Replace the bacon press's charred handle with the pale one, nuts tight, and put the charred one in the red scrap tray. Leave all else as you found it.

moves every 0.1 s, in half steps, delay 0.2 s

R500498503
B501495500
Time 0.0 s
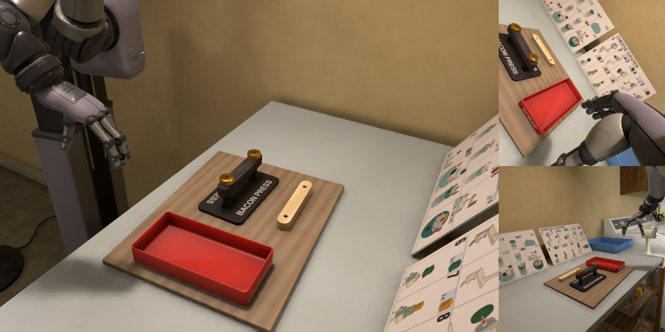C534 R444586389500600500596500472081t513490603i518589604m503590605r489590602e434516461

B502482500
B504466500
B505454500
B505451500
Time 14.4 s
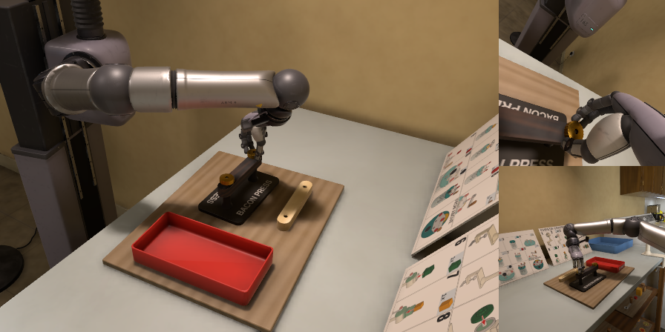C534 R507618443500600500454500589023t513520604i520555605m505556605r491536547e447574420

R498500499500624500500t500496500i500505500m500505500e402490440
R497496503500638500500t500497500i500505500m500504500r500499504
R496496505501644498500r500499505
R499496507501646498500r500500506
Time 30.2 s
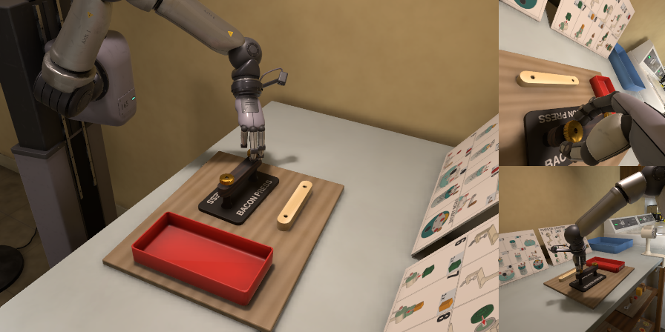C534 R508617442500600500500500400034t512516604i520562606m505563605r492534555e439536462

R497500503500644500500e578572497
R496498502500624500500
R497498500499584502500
hold
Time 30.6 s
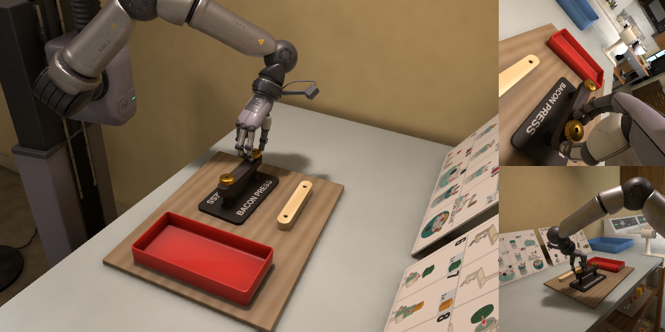C534 R508617443501600500430501428034t512516604i520562606m505563605r492534555e452545466

hold
R497498503500506500500
hold
hold
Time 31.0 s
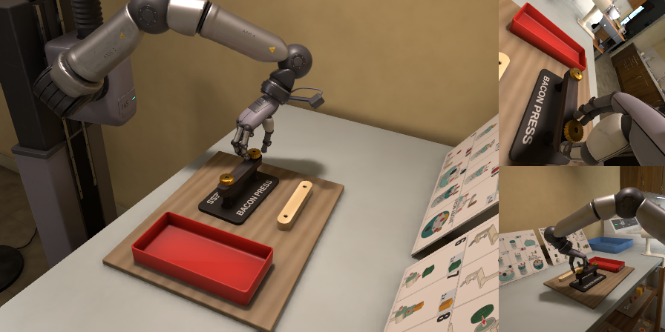C534 R508617442500600500413500450034t512516604i520562606m505563605r492534555e457551464

hold
R499498502500498500500t500505500i500494500m500495500
R499498502500496500500
R499498502500494500500t500505500i500494500m500495500
R498498499500492500500t500504500i500496499m500495500
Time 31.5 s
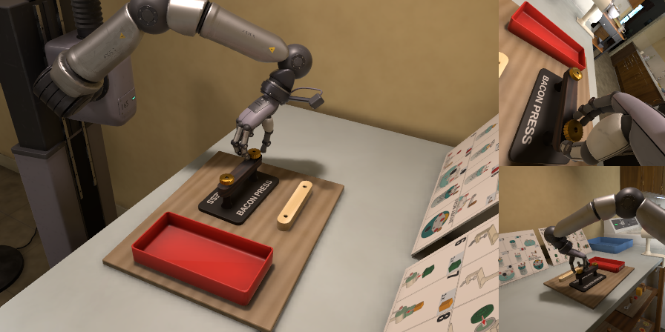C534 R507617443500600500413500450029t513518604i520560606m505561605r492534555e457551464

R500498500500484500500t500501500i500497499m500499500
R500498500500468500500t501506499i499496499m500498499r500500499
R500498503500432500500t501512497i499494498m500497498r500500497
R500498503500394500500t501513496m500495498e445446509
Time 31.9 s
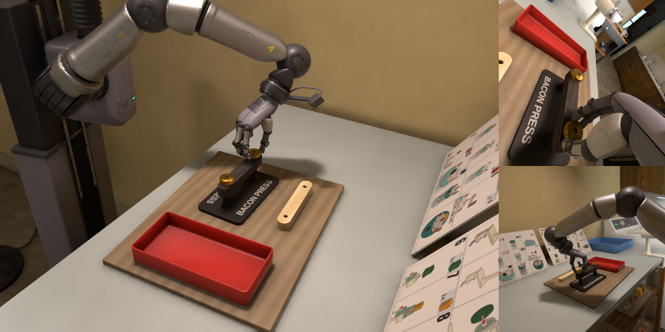C534 R507617442500600500416500446025t513520605i520556605m505557605r492534555e457550464

R499498504500366500500t501513496i499493498m500494498
R499498504500352500500t500512497r500500498e413430485
R499498504500346500500r500500498
R499498504500344500500m500495499r500500498e402442450
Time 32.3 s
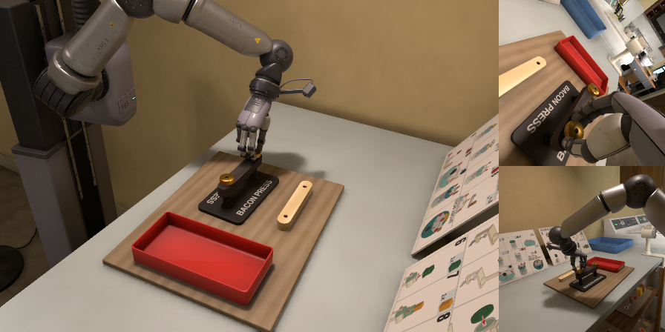C534 R508617442500600500455500411022t513521604i520556605m505557605r492534552e450544466

R499498504500342500500
R498498506500342500500t500513497i500494499r500500498e403472407
R498498506500342500500
R496498505501344498500e413520355
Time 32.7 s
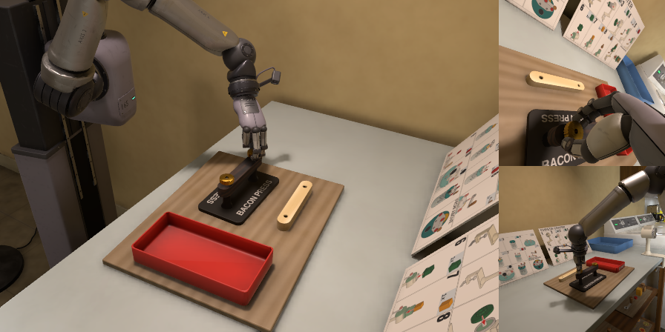C534 R508617442500600500534500406022t513521604i520555605m505556605r492534550e436535460

R496498505501350498500m500495498r500501498
R496498505501356498500e432590319
R499498504500362497500e447630316
R499498502500366497500
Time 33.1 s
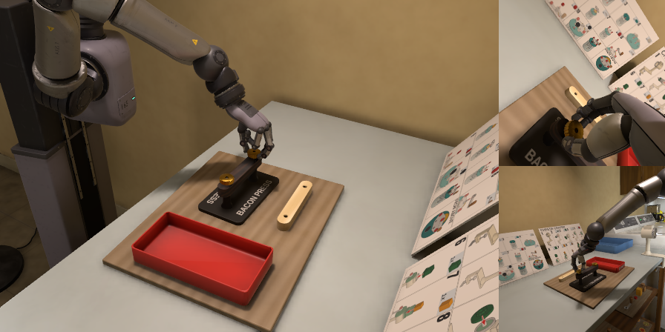C534 R507617443499600501592501461022t513522604i521556606m505557605r492535548e423535441

R498498499500368497500i499493498r500501499
R498498499501366498500
R498498499500360500500
R498498499501354498500
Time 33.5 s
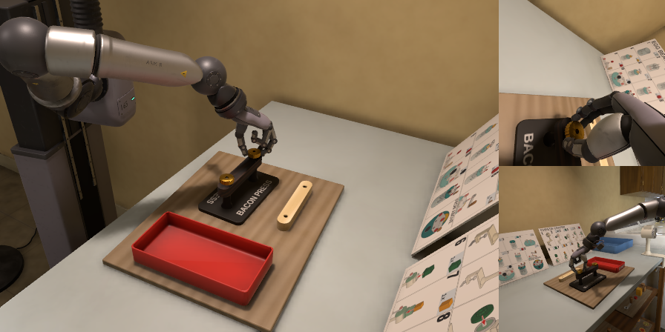C534 R507617443499600499595501530022t512522604i521555605m505557605r492536547e416555415

R498498499501348498500
R498498499504344498500
R499498502504342498500
R499498502503340500500e623528558
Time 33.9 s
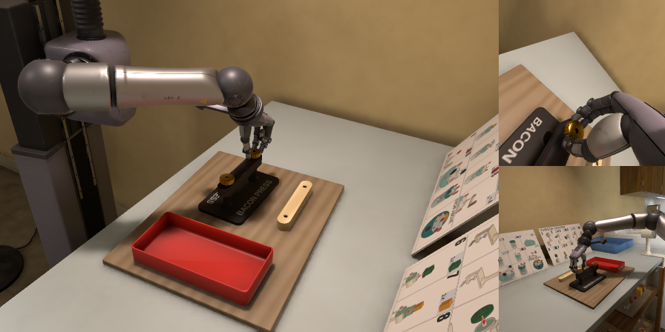C534 R507617443499600498549502587022t513522604i521555605m505557605r492536546e424569409

R500498503503352500500
R499498504503392500500
hold
R497498503500472500500
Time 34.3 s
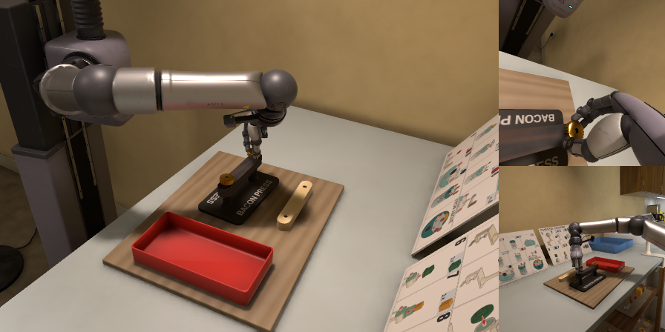C534 R507617442500600500471500596022t513522604i521555605m505557605r492536546e442573416

hold
hold
hold
hold
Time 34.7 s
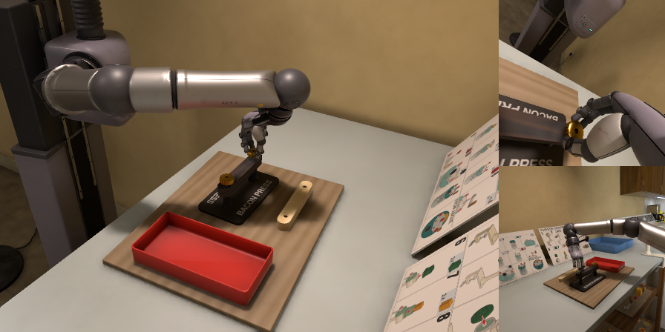C534 R507617442500600501453499588022t513521604i521555605m505557605r492536546e447574420

R499498504500504500500t499509498i499496499m500496499
R499498504500514500500t500503500i500499500m500499500
R499498502498550499500t500499500i500501500m500501500
R499498502497590500500t500498500i500502500m500503500
R497498500498622499500t500497500i500504500m500504500
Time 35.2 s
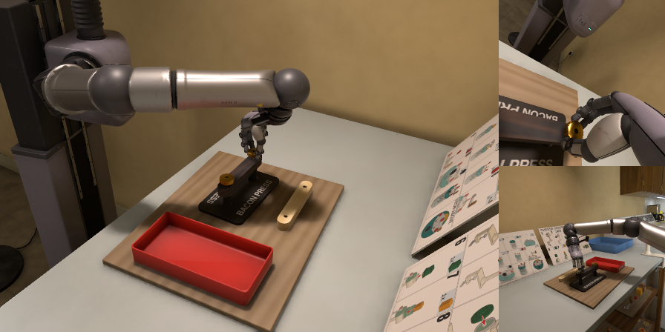C534 R507617443500600500456500590023t513520605i521555605m505557605r492536546e447574420

R497498500500638500500t500496500i500505500m500505500
R497498503501644498500t500497500i499505500m500503500r500499504e384486448
R498498506504646498500r500497505
R499498507503648497500r500498506
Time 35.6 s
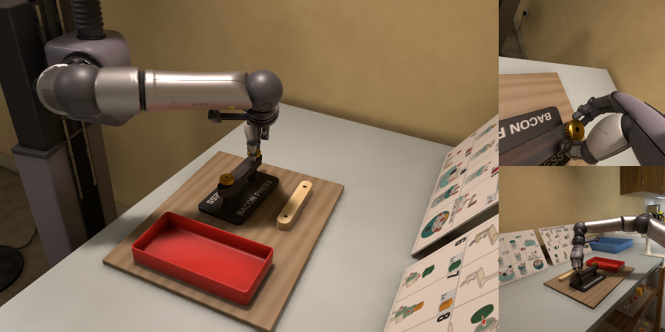C534 R507617442500600498515502599032t513517605i521560605m505562605r492536546e435572413

R499496507503646497500r500499505
R501496508503642497500r500500504
R502496510504638495500
R502496507504636495500
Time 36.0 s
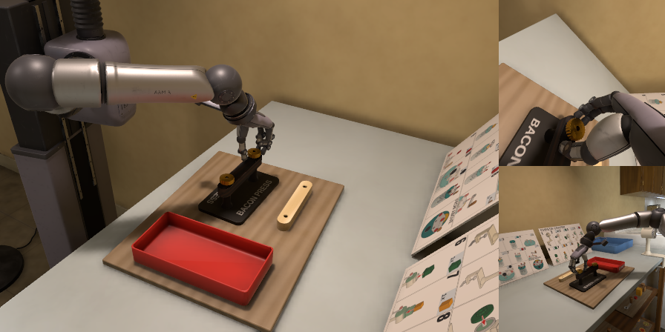C534 R507618442499600498580502560034t513516605i520563605m505562605r492533554e420567409

R500496503503634497500
R500494500503638497500
R501496498500642497500e553392687
R501496498498646496500
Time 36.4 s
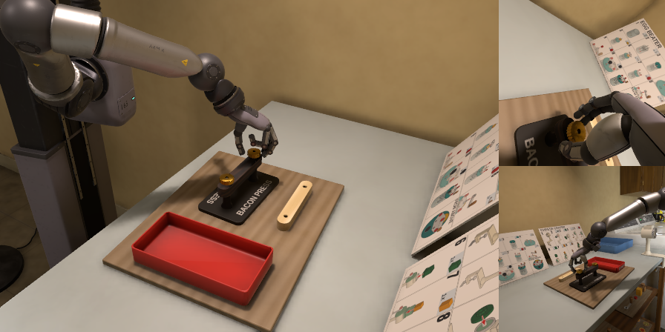C534 R507618444499600500600501493034t513516605i520563605m505562605r492533555e417547422

R503496500498648496500
R503496500498648496500e582492630
R503498503498648499500
R502500504498646499500
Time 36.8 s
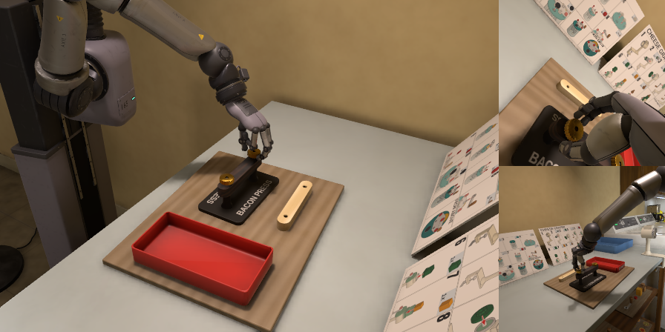C534 R507617443499600500568501426034t513516605i520563605m505562605r492533555e426533449

R502500504498646499500e593544564
R502500504498646499500
R500500503500646500500
R499500502500646500500e585570508
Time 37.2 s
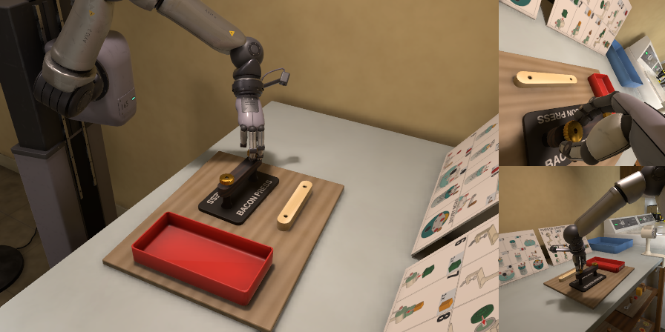C534 R508617442500600500496500400034t513516605i520563605m505562605r492533555e439536464

R496500502500644500500
R496498502500618500500
R496498502500576503500
hold
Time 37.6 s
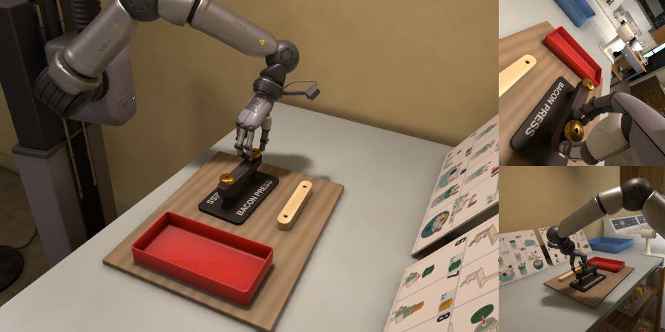C534 R508617442501600500427501431034t513516605i520563605m505562605r492533555e453546466

hold
R499498502
hold
Rt500501500i500499500
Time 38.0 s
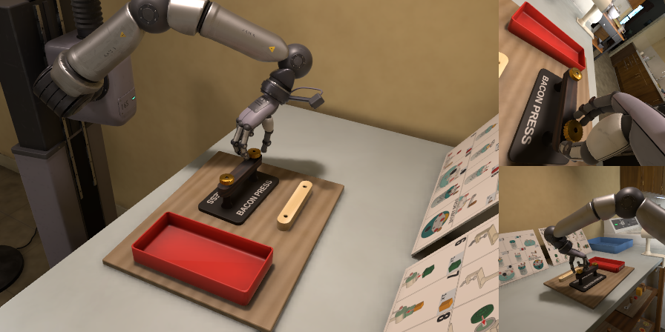C534 R507617443500600500413500450034t513516605i520563605m505562605r492533555e457551465

R499498502498498499500t500506500i500494500m500495500
R499498502498496499500
R499498502498494499500t499505500i500494500m500495500
R499498502500494500500t499501500i500499500m501500500
R499498502500488500500t500506498i500498499m500499499
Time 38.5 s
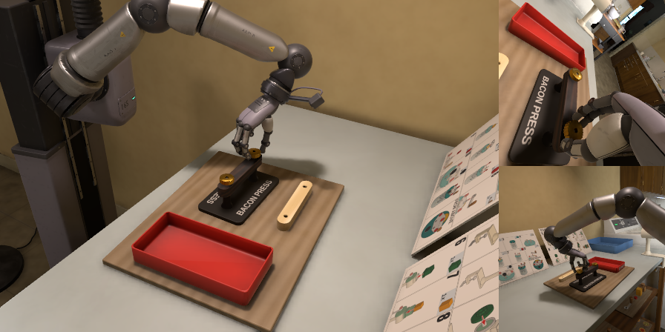C534 R507617442500600500414500450026t513520605i520558606m505558605r492533555e457551465

R499498502500478500500t501511497i499496498m500497498r500500498
R499498502500448500500t501513496i499494498m500495498
R499498502500410500500r500500497
R499496502500376500500m500495499
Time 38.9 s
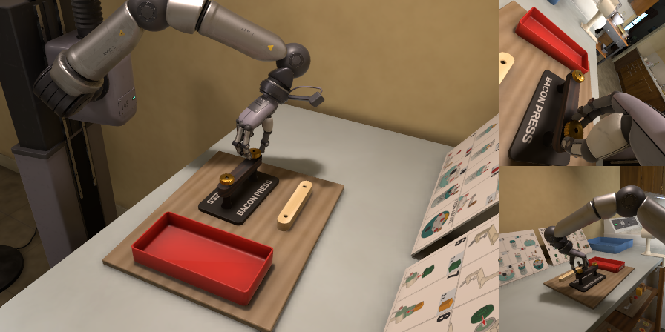C534 R508617442500600500418500443023t513522604i520557605m505558604r492533554e456550466

R499496502500356500500t500511497r500500498e417428504
R497498503500346500500r500500498
R499498504500344500500r500500498e403438464
R499498504500342500500
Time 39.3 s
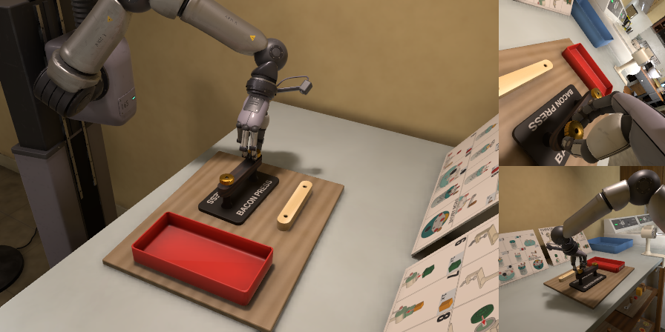C534 R508617442500600500465500406023t513521604i520556605m505557605r492534551e449542468

R499498504500342500500t500513497r500501498e404462418
R499498504500342500500
R496498505500344500500e412502362
R496498505500348500500r500501498
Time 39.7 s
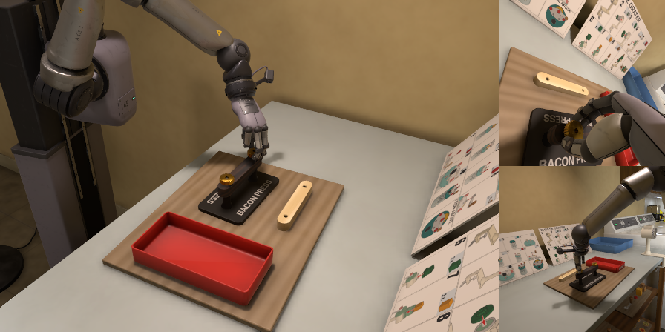C534 R508617443500600500546500411023t514521604i520556605m505557605r492534549e434533462

R497498503501354498500
R499498504501358498500e440614300
R499500504500362497500t499510497i499494499m500494498r500501499e456652305
R499498502500362497500
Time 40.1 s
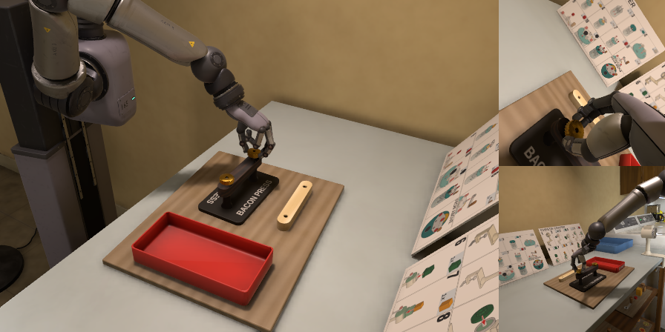C534 R507617443499600500596501471022t513523604i520557605m505558605r492535547e421535439

R498498499500362497500
R498498496500360497500t502512497i500497499
R498498496501354498500
R500498497501348498500
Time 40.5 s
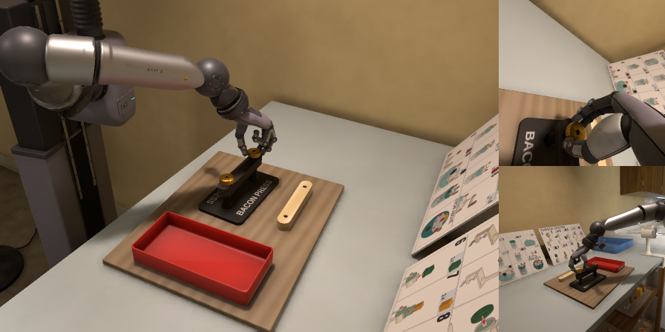C534 R507617443499600500591501541022t512521604i519555605m505557605r492536546e417558413

R500498500503344500500
R500498500503342500500
R500498503503342500500t498510497i499494499
R500498503503344500500e623524568
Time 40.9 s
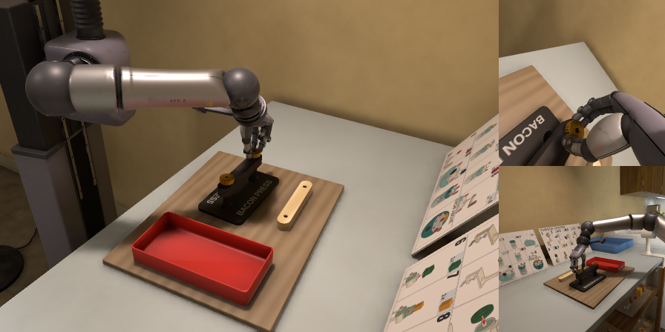C534 R507617442500600498536502593022t514523604i520557605m505558605r492536546e426570410

R501498506502378501500
R501498506502422501500
hold
R498498506499486502500
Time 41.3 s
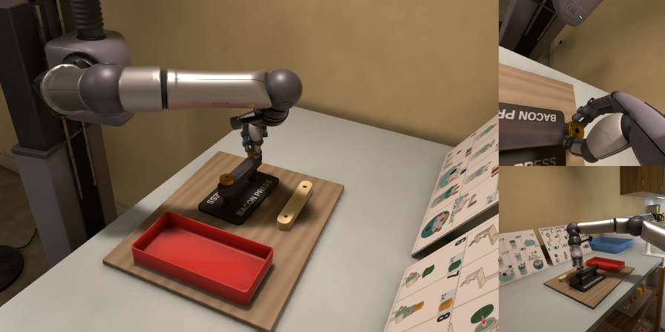C534 R507617442501600500463500593022t514522604i520556605m505558605r492536546e444573418

hold
hold
R499498504499504502500t498510498i499496499m500496499
R500498503499514502500t499504499i500499499m500498499
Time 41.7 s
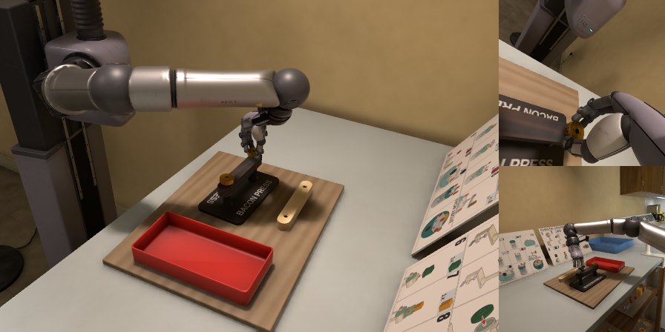C534 R507617442500600500454500589022t514522604i520555605m505557605r492536546e447574420

R500498503497550500500t500499500i500501500m500501500
R500498503498590499500t500499500i500502500m500502500
R499498502498622499500t500497500i500503500m500503500
R499498502501638498500t500497500i500504500m500504500e388488438
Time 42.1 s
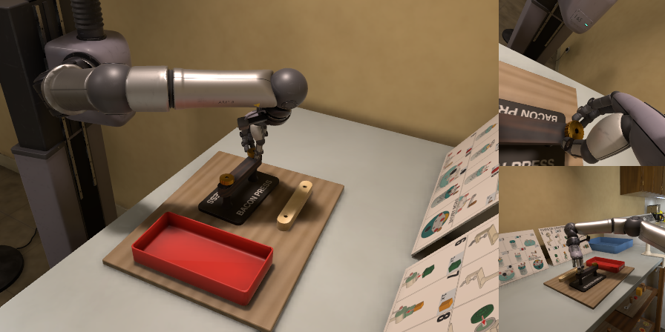C534 R507617442500600499465501594025t514520604i520557605m505558605r492536546e446573420

R497498503501644498500
R498498506501646498500m500501500
R499496507503646497500i500502500r500499503
R501496508503646497500m500501500r500499504
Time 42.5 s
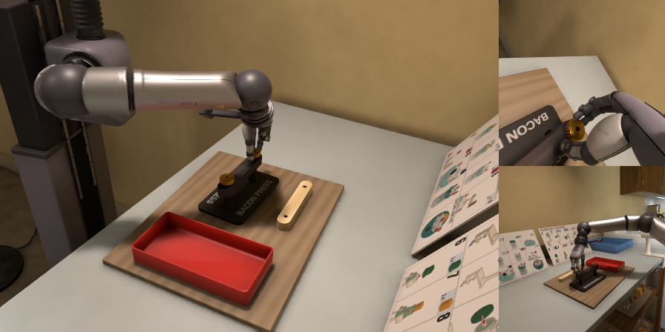C534 R507617442499600498534502594031t514517604i520561605m505562605r492536546e431571411

R501496508504642495500t499499500r500499504e440416531
R501496508504638495500r500499505
R499496507504634495500r500499504e491366602
R500494503501634496500r500499504e514358639
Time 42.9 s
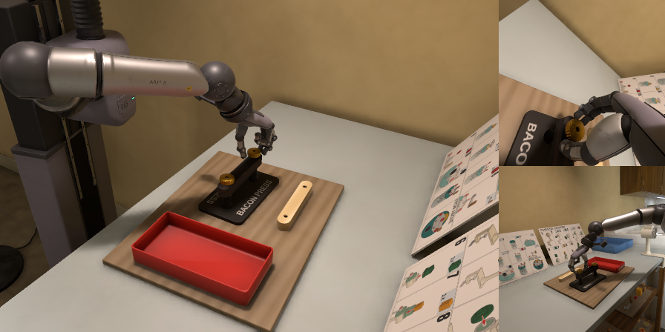C534 R507617443499600498590502544033t513517604i520562605m505563605r492535550e418563410

R500496500501638496500
R501496498500642497500
R503496500500646497500e567430667
R504496501498648496500
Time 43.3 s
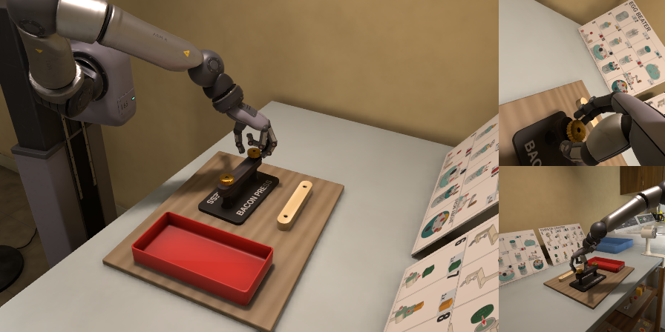C534 R507617443499600499597501476034t513516604i520562605m505563605r492534555e419542428

R504498501498648496500e583490626
R503498503498648496500
R502500504498646499500e590528582
R502500504498646499500
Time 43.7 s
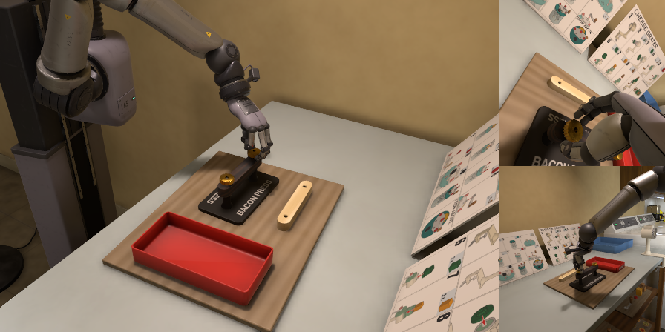C534 R507617443499600500552500415034t513516604i520562605m505563605r492534555e429533452

R500500503500646500500
R500500503500646500500e588562529
R499498504500644500500
R497498503500644500500
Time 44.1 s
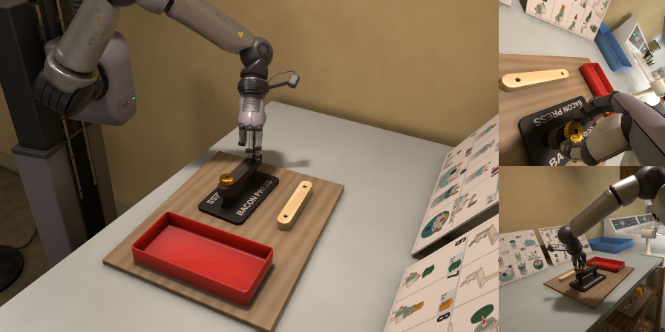C534 R508617442500600500477500403034t513516604i520562605m505563605r492534555e443538464

R496498502499618502500e557562485
R496498502499576502500
hold
R497498500
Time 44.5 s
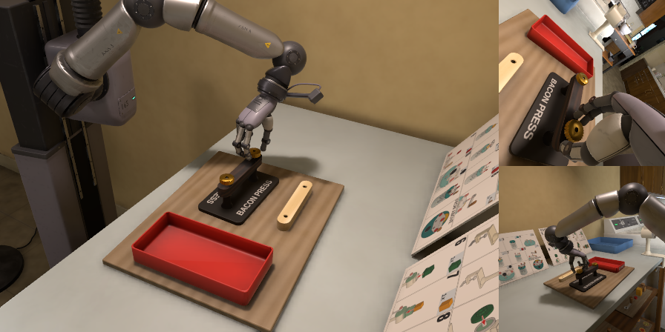C534 R508617443500600500419500442034t513516604i520562605m505563605r492534555e455548465

hold
hold
hold
R499498502500498500500t500504500i500496500m500496500
R499498502500496500500
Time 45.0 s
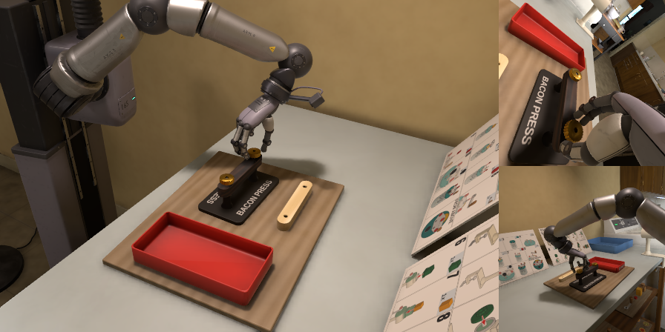C534 R507617442500600500413500450034t513516604i520562605m505563605r492534555e457551463

R499498502500494500500t500504500i500496500m500496500
R499498502500492500500t500503500i500496500m500496500
R499498502500484500500t500503500i500496500m500496500
R499498502500470500500t500502500i499500500m501500500
R500498503501432498500t500507498i499498499m500498499r500500499
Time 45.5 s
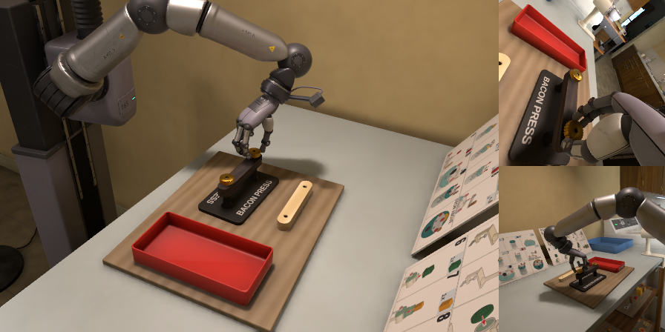C534 R507617442500600500415500448026t513520604i520558605m505558605r492534555e457551463

R500500503500396500500t500511497i499496499m500496498r500500497e447446511
R499498504500366500500t500511497i500495499m500495498
R497498503500352500500t500511498i500494499m500494498e414430488
R497498503500346500500r500500498
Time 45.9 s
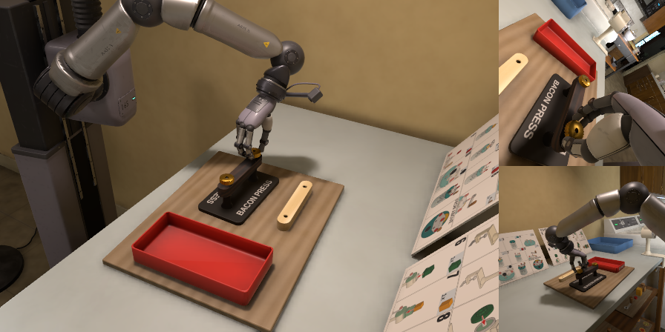C534 R508617442500600500432500427023t514522604i520557605m505558605r492534554e453547465

R499498504500344500500r500500498e402444450
R499498504500342500500i499496499r500500498
R498498506500342500500e403474404
R498498506500342500500t499512497r500500498
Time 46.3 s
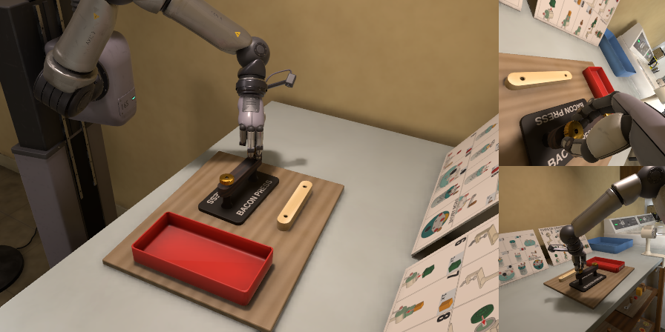C534 R508617442500600500504500400022t514521604i520555605m505557605r492534551e440536462

R496498505500344500500
R497498503500350500500e421552336
R497498503500356497500r500501499
R497498503500362497500e447628316
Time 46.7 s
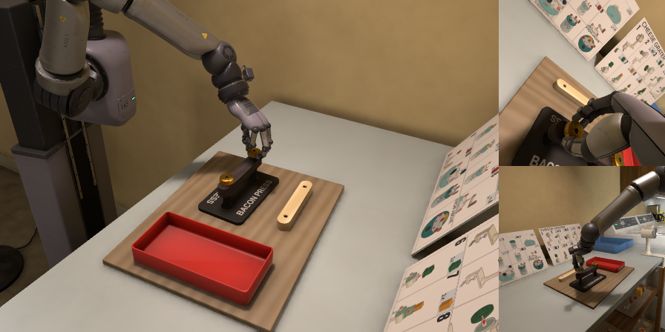C534 R507617443499600500576501435022t514522604i520556605m505557605r492534549e426534447

R499498502500366497500
R500498500500366497500
R498498499498364499500r500501499
R498498499500360497500
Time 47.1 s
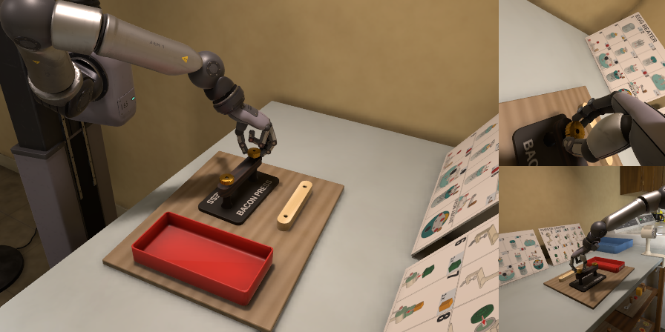C534 R507617443499600500600501504022t512522604i520556605m505558605r492535548e417549420

R498498499501354498500
R498498499503348500500
R500498500503344500500
R502498501504342498500e616534542
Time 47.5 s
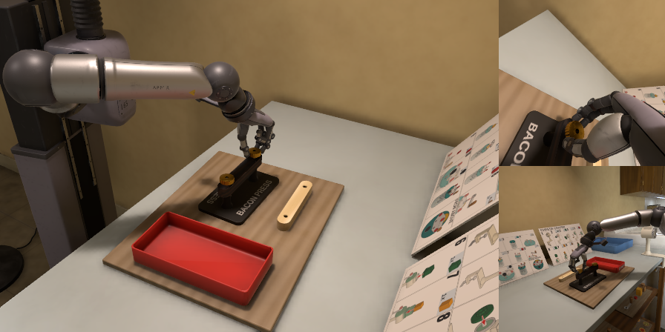C534 R507617443499600499573502569022t512522604i520556605m505558605r492536547e421567409

R500498503504340498500
R500498503503352500500
R499496504503392500500
R501494506500436500500
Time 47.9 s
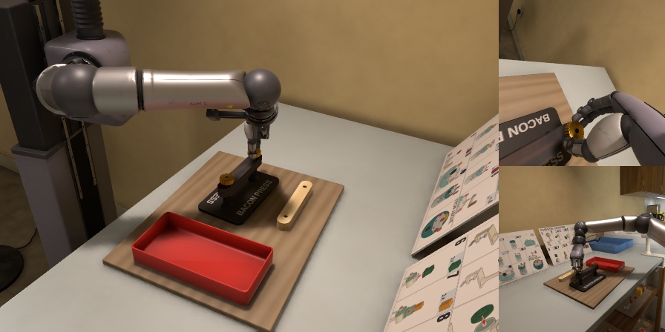C534 R507617442500600499499501600022t512522604i520556605m505558605r492536547e437572414

R499494504
hold
hold
hold
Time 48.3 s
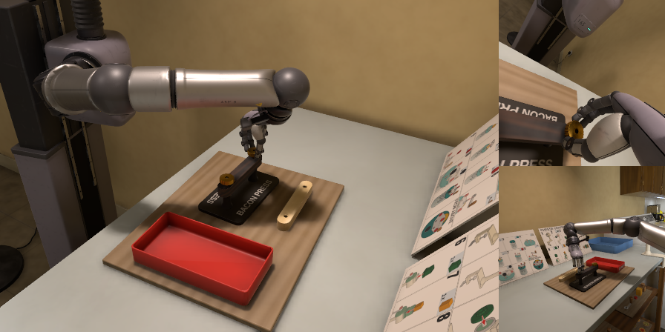C534 R507617442500600501454499589022t513522604i520556605m505557605r492536547e447574420

R499494504
R499482504
R498468509497508500500
R492464522497546500500
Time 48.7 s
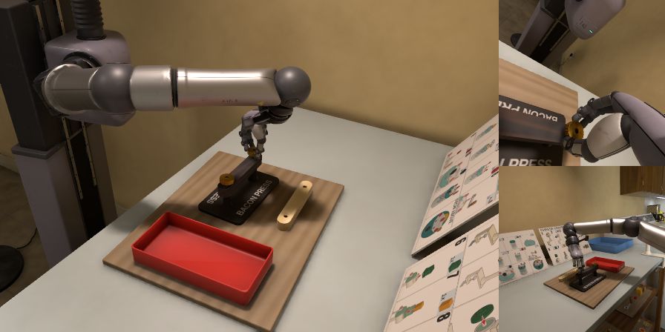C534 R507616442500600501453499588022t513522604i520556605m505557605r492536547e448574421

R485472540497590500500
R474490559498628499500e384478433
R467510577501646498500
R465532586501650498500
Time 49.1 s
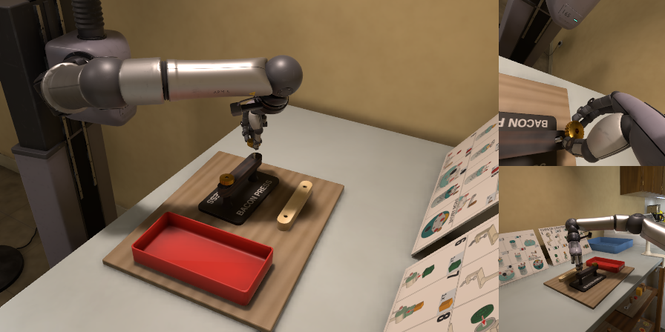C534 R506612446500600498477501597022t512522604i520556605m505558605r492536547e444571419

R467552587503646497500
R473562574504636495500
R480566559504626495500
R486562543504616495500e484362598
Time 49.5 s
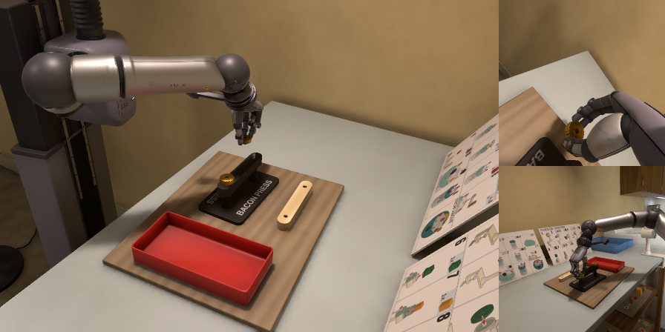C534 R502617457499600497552504586022t512522604i520556605m505558605r492536547e426566411

R490550525505600497500e505340647
R493538512505586497500e523340695
R493528502503576497500e533364735
R496524499501572498500e541402757
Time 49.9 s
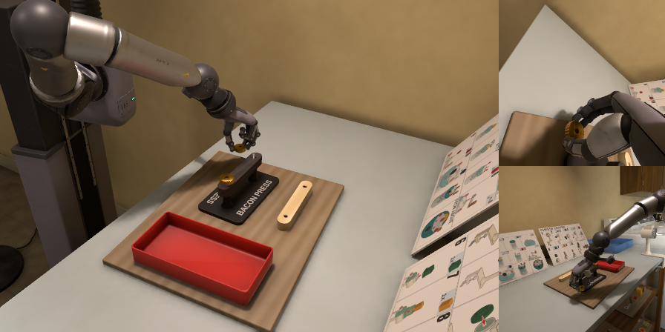C534 R500627464499600498591501542022t512522604i520556605m505558605r492536547e421549421

R498522499501558498500t502511497r500501500e542446725
R500522500500538497500e538480661
R501520498e529500594
R500518497498508499500e522504549
